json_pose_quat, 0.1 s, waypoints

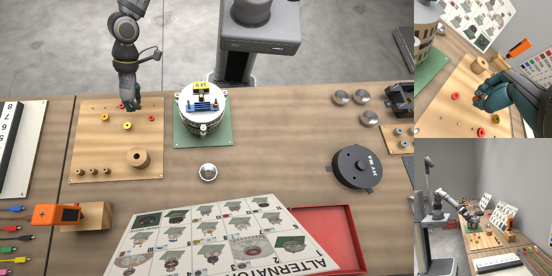R 475 -337 81, 0 0 -100, 99 -11 0, 6, tips 13 28 104, 21 46 105, 6 47 105. Base. Camera 781 -99 674, -35 -2 -94, -9 100 1
{"arm": {"position": [0.475, -0.337, 0.081], "rotation": [0.001, 0.745, 0.668, 0.001], "gripper": 0.006, "thumb": [0.013, 0.028, 0.104], "index": [0.021, 0.046, 0.105], "middle": [0.006, 0.047, 0.105]}, "base": [0.000, 0.000, 0.000]}

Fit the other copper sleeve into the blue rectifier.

{"arm": {"position": [0.485, -0.300, 0.123], "rotation": [-0.001, 0.744, 0.668, 0.001], "gripper": 0.000, "thumb": [0.014, 0.035, 0.102], "index": [0.020, 0.043, 0.104], "middle": [0.006, 0.044, 0.104]}, "base": [0.000, 0.001, 0.000]}
